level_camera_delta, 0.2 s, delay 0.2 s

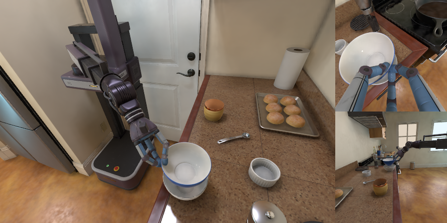R -55 413 281, 45 68 -59, -87 48 -10, 2, tips 0 -11 147, 2 2 144, -10 8 143. Camera 1477, -5 61 79, 100 8 0

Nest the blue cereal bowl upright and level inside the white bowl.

R499499498499501499515t501529479i490480487m505481492
